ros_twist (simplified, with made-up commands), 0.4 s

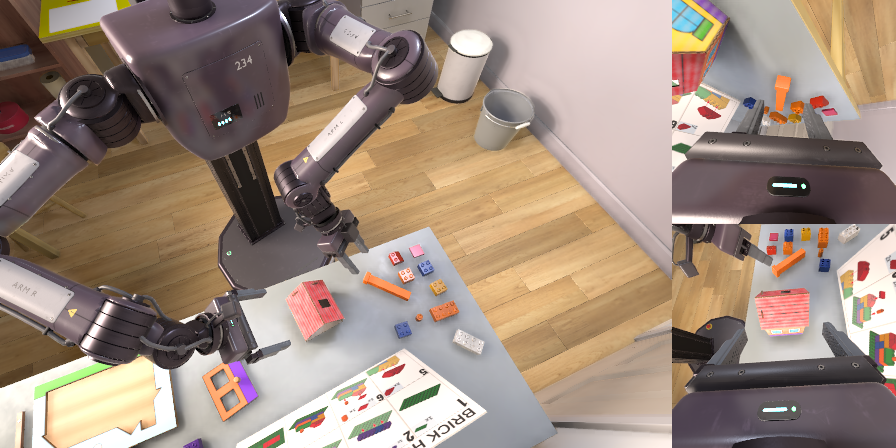R 483 -188 160, 10 70 -71, 99 -15 0, 110. L 467 62 81, 59 20 -79, -47 87 -13, 56. Base. Camera 707 -181 851, -40 29 -87, 61 79 -1

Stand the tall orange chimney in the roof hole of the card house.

right_twist: {linear: {x: 0.000, y: 0.000, z: 0.000}, angular: {x: 0.00, y: 0.00, z: 0.00}}
right_gripper: {position: 0.110}
left_twist: {linear: {x: -0.024, y: -0.007, z: -0.017}, angular: {x: 0.30, y: 0.09, z: -0.21}}
left_gripper: {position: 0.056}
cmd_vel: {linear: {x: 0.000, y: 0.000}, angular: {z: 0.000}}
